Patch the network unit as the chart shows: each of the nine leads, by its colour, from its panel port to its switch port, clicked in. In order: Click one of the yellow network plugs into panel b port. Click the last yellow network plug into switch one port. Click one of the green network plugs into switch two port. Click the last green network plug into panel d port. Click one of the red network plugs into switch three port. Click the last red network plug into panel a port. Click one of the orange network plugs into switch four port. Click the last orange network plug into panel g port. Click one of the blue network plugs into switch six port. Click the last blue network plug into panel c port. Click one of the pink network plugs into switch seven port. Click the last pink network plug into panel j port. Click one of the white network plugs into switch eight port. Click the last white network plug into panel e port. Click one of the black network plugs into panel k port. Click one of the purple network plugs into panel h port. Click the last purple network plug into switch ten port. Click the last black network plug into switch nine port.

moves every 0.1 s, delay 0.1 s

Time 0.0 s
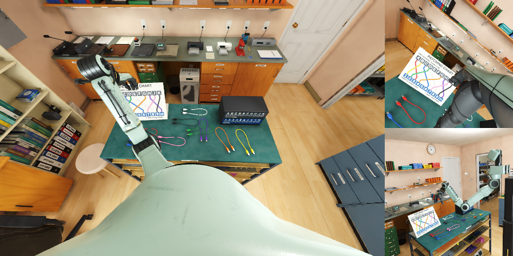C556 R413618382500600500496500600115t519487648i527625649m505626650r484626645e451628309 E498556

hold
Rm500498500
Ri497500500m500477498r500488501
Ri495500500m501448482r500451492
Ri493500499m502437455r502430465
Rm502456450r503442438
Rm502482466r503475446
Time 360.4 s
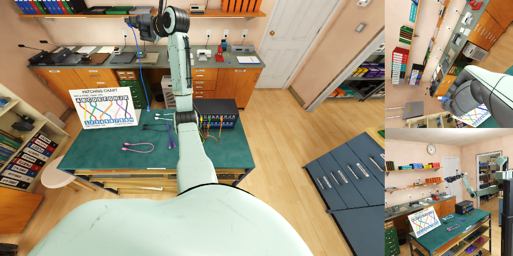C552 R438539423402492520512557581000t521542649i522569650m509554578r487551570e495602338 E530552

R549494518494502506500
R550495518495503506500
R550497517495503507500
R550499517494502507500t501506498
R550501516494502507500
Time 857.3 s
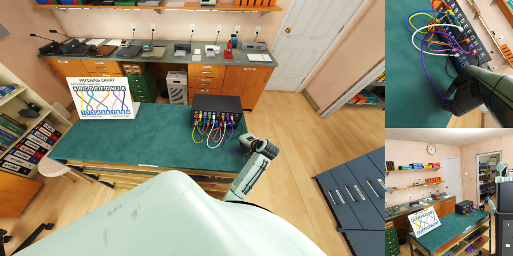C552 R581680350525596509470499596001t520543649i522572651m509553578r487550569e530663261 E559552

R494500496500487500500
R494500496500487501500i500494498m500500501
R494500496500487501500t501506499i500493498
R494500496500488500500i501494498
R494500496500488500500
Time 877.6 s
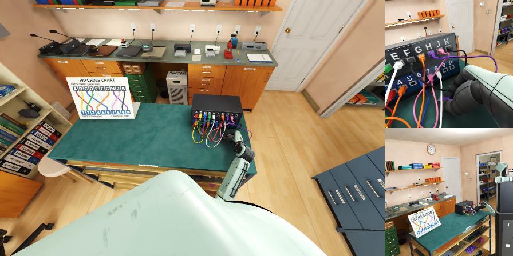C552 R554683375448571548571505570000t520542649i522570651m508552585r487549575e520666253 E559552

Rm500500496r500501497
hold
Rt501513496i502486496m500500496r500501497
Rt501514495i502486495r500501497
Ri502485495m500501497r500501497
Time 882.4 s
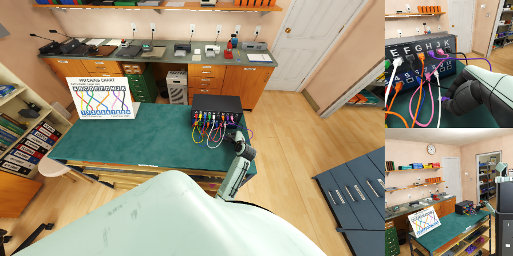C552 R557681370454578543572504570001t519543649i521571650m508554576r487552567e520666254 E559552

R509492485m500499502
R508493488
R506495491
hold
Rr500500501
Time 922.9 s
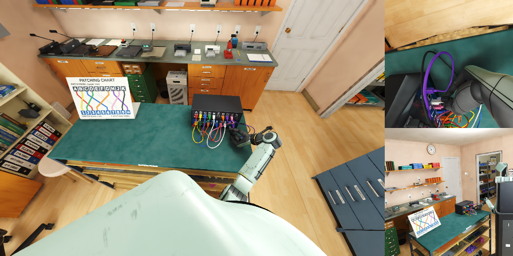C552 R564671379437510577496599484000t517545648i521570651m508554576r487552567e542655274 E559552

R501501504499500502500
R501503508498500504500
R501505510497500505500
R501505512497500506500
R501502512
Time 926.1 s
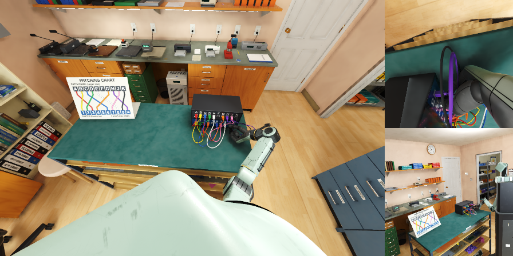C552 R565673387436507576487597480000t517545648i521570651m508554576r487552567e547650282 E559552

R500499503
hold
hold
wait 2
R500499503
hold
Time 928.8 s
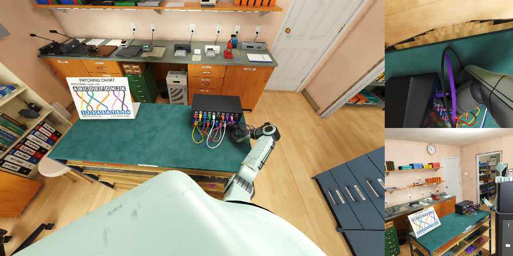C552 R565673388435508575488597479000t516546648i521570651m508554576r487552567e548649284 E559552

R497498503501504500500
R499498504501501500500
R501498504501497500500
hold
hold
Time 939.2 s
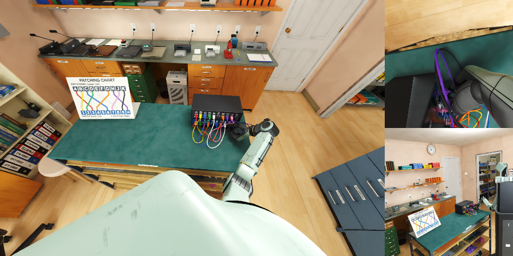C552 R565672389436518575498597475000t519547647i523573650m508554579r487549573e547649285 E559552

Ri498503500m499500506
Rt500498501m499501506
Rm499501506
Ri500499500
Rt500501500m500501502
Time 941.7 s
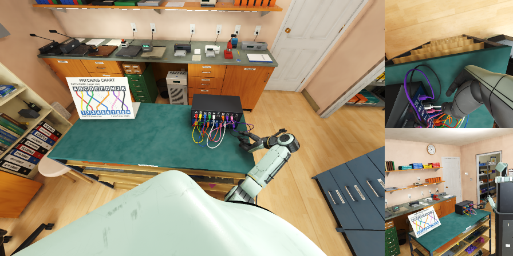C552 R575666365437518575498597476008t519537649i521575650m508553590r487548579e548654273 E559552

hold
hold
hold
R500496499501500498500t500498500i499502501
R500491497503499495500t500495500i499506501
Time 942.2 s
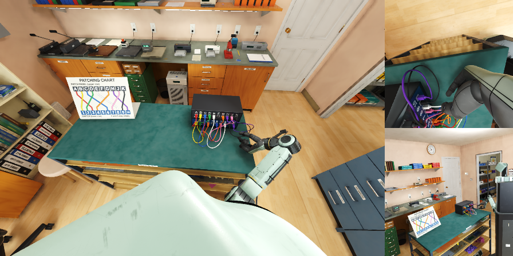C552 R575666364436518575499597476008t519537649i521575650m508553590r487548579e548654272 E559552

R499488496505498492500t500491500i499509500
R498485495507497490500t500490500i499511500
R498481495508497489500t500492500
R499478494509497487500
R499478493510496486500
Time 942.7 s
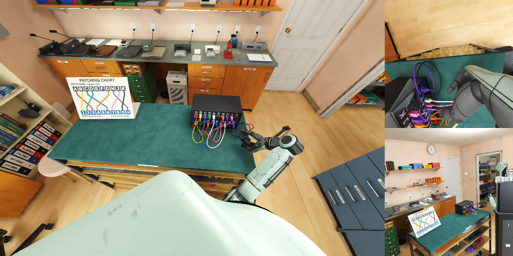C552 R575658361437521575517598488026t519525649i520587650m508553590r487548579e545656270 E559552

R498478493510496486500
R498477493510496486500
R498477493510496486500
R498477493510496486500
R498477493510496486500
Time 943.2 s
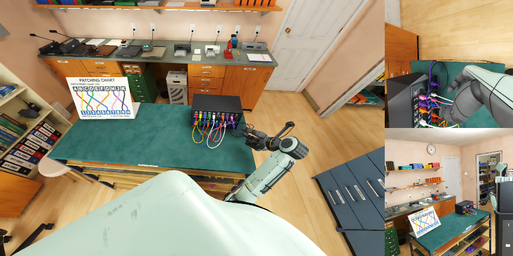C552 R574645357437525574544589508027t519524649i520588650m508553590r487548579e542658266 E559552

R498477493510496485500
R498477493510496485500
R498477493510496486500
R499479493509496487500
R499482494508497489500
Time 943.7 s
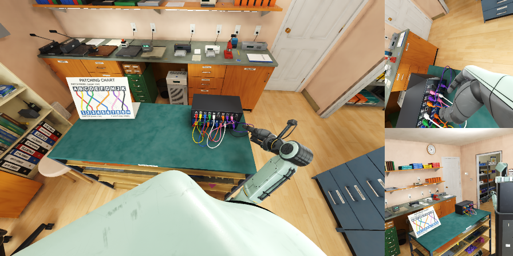C552 R573633353439529574566570527027t519524649i520588650m508553590r487548579e540660263 E559552

R499484495507497491500
R499488497506498493500
R499492498504499495500
R499496499502499497500
hold
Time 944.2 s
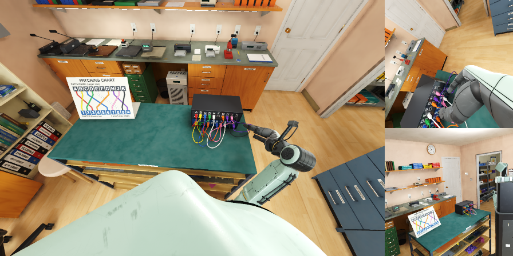C552 R572626351441530575574556536027t519524649i520588650m508553590r487548579e539661261 E559552

hold
hold
hold
hold
hold
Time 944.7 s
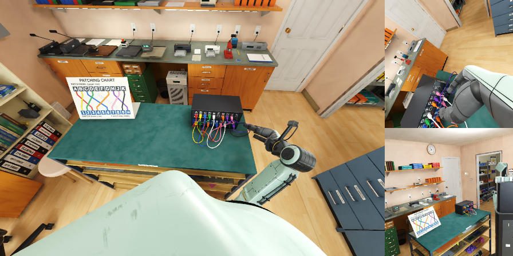C552 R572626351441530575574556537027t519524649i520588650m508553590r487548579e539661261 E559552

hold
hold
hold
hold
hold
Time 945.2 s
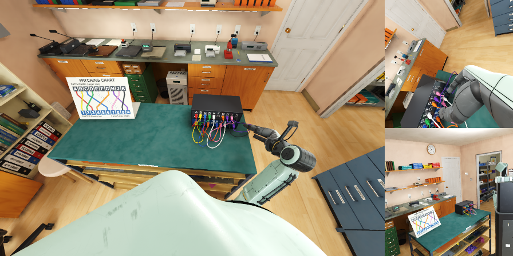C552 R572626351441530575574556537027t519524649i520588650m508553590r487548579e538661261 E559552

done
